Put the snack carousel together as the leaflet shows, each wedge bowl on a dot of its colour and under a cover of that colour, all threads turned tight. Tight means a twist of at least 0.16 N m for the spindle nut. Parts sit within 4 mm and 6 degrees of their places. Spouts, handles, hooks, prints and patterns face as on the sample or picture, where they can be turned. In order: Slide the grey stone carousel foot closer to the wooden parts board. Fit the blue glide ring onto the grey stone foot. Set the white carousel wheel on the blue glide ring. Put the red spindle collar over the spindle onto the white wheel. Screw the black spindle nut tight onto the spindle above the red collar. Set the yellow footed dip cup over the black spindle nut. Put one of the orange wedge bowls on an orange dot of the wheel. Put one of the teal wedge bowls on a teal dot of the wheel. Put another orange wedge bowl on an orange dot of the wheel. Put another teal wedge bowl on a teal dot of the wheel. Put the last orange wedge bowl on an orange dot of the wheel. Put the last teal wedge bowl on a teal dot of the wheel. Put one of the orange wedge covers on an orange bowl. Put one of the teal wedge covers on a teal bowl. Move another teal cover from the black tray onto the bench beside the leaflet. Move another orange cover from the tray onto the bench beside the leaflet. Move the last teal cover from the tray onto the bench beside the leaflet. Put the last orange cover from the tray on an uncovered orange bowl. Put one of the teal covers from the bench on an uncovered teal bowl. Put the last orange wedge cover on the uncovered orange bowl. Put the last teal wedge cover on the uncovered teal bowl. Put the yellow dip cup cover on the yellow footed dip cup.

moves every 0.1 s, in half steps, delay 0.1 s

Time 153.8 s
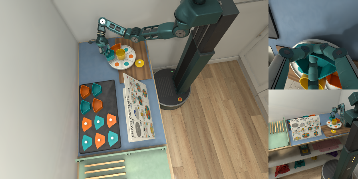C568 R421754433505593464542530586000t500493651i507504651m491505653e486723451

Rt499512493i484494490m521486484
Rt499512493i484494490m521486484
Rt499512493i484494490m521486484
R502506498501498504500t499512493i484494490m521486484
R507510497500498508500t499512493i484494490m521486484
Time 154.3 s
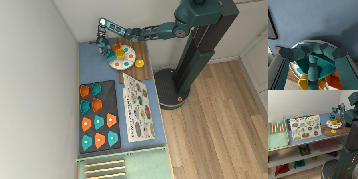C568 R421755433505593465542530586000t500493651i507504651m491505653e487723451

R509512498500498510500t499512493i484494490m521486484
R508508500500498508500t499512493i484494490m521486484
R510506500t499512493i484495490m521486484
R510504500t499512493i484495490m521486484
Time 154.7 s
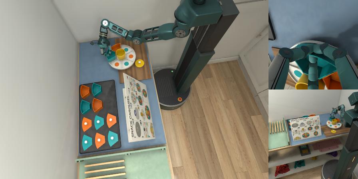C568 R422757433500594465539532586000t500493651i507504651m491505653e489728451

R506504501498500498500t498512493i484495490m521485484
R500508500499500494500t498512493i484495490m521485484
R494512499500500488500t498512493i484495490m521485483
R492514500501500486500t498512493i484495490m521485483
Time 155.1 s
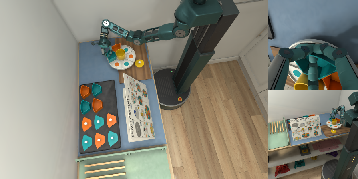C568 R423758433501594465539532586000t500493651i507504651m491505653e490729451

R494510507500506492500t498512493i484495490m521485483
R499504516501516496500t498512493i484495491m521485484
R505500527500528500500t498512493i484495491m521485484
R507498536500534500500t498512493i484495491m521485483
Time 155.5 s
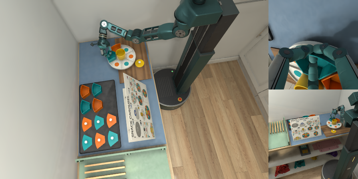C568 R422761434506593465545529584000t500493651i507504651m491505652e489726451

R508500540500538500500t498512493i484496490m521485483
R508500540500540500500t498512493i484496491m521485483
R513500537500540500500t498512493i484496491m521485483
R517500538502540500500t498512493i484496491m521485483
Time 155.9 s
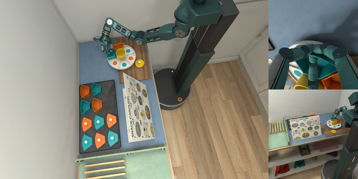C568 R423760442496593464566529569000t500493651i507504651m491505652e495735454

R519500537500538500500t498512493i484496491m521485483
R521500535500538500500t498512493i485496491m522485483
R522500533500538498500t498512493i485496491m522485483
R524500531500538498500t498512493i485496491m522485483
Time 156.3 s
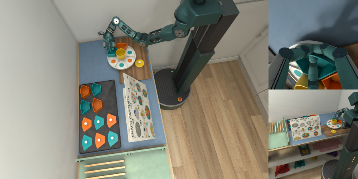C568 R427760450486593467583529548000t500493651i507504651m491505652e503743455

R523500525500534500500t498512493i485496491m522485483
R521500519500526500500t498512493i485496491m522485483
R512500511500516500500t498512493i485496491m522485483
R503500505t498512493i485497491m522485483
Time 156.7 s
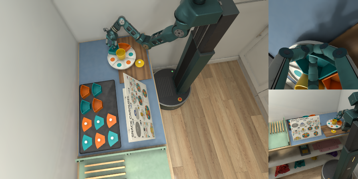C568 R431760456479593471592529527000t500493651i507504651m491505652e509749454

Rt498512494i485497492m522485483
Rt498512494i485497492m522485483
Rt499509495i489497494m517488488
Rt500503498i496499498m506496496
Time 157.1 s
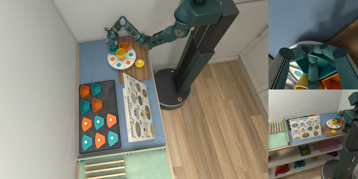C568 R432761456478593472593529524000t500493652i507504651m491505652e510750454

R500502500t500499500i501500500m499500500
Rt500499500i501501500
Rt500498500i502501500m499500500
R500498500t500498500i502501500m499501500
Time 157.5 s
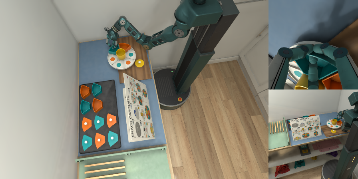C568 R432761456478593472593529524004t500491652i508505651m489506653e510750454

R500494500t500494500i505503500m496503499
R500482500t500492500i506504501m494503499
R499466496m496502499
R498444481502496500500t500497501m498501500
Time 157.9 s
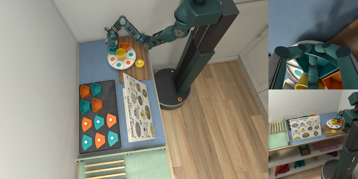C568 R432759456478593472593529524014t500485652i512507651m486508652e509749454

R494434458504490501500t500496501i504502501m498501501
R490450427504482501500t500491500i508505500m493504500
R487478402506476501500t500492500i507504500m493504500
R485500391506472501500
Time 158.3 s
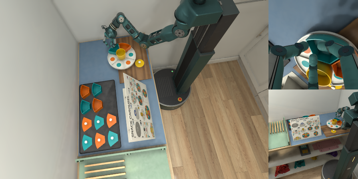C568 R431748448479594472591529531025t500478652i518510652m482510652e503744452

R484508389506472501500
R486512389505472503500
R486512389505474503500
R485512391505474503500
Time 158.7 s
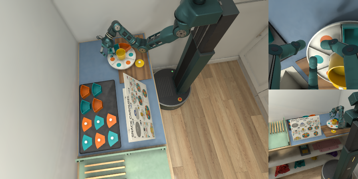C568 R428749425484595473582528550036t500474652i522513652m477513652e499744441

R486512389505474503500
R486512389505474505500
R486512389505476505500
R485512391505478505500
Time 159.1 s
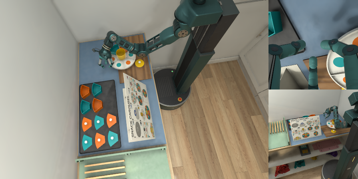C568 R425752402487596475570527566036t500474652i522513652m477513652e497742429

R485512391505478505500
R485512391505478505500
R486512389505478505500
R486512389503478505500
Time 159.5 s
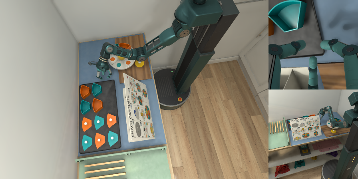C568 R422754379488596477558526577036t500474652i522513652m477513652e494737417

R486512389503480505500
R485512391503480505500
R485514395505482507500
R488518408503484507500
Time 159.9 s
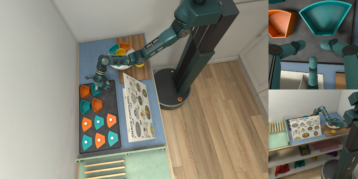C568 R419757355489597478545524586036t500474652i522513652m477513652e491728405

R493522425501488504500
R495522454502492502500
R496520479
R499512496
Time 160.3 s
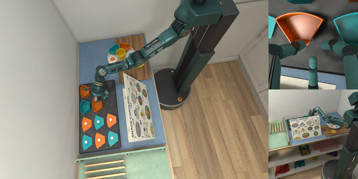C568 R417761339488597480536523591036t500474652i522513652m477513652e489717396

R500504500
R500500500
hold
hold
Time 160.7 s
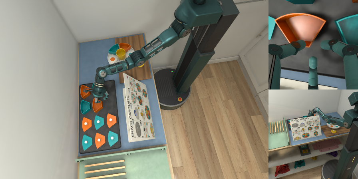C568 R417763339488597480535524591036t500474652i522513652m477513652e489717395

R498512500
R498524502500500502500
R502532502
R507532507500500500500
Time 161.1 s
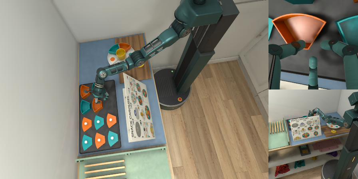C568 R416766339487597479535524590036t500474652i522513652m477513652e489717395

R525522519502500498500
R542506533505500497500
R554500544507500495500
R556498546507500495500
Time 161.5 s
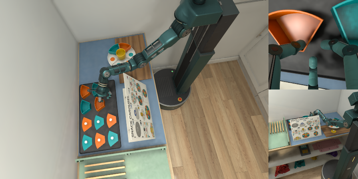C568 R423770344488598481535522591036t500473653i522513652m477513652e493727398

R556498544507500495500
R551498541
R539500530505500497500
R525500519
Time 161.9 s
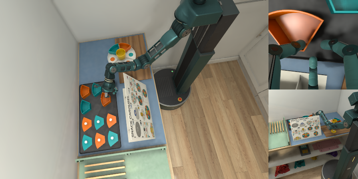C568 R434769353490598485536518592036t500473653i522513652m477513652e501739403

R511500508
R504500503500500498500
hold
hold
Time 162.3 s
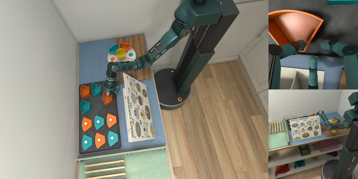C568 R436769354491599486536516592036t500473653i522513652m477513652e502742404

R498488500
R495474497
R480458486496500499500
R466452475492500500500
